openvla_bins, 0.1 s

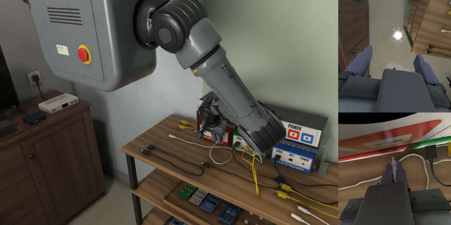R 216 118 1171, 29 66 70, 79 25 -56, 10. L -262 -263 1280, 5 89 46, 80 25 -55, 94. Base. Camera 704, -5 -89 -46

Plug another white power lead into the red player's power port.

128 128 128 128 128 128 0 128 128 128 128 128 128 255 128 128 128
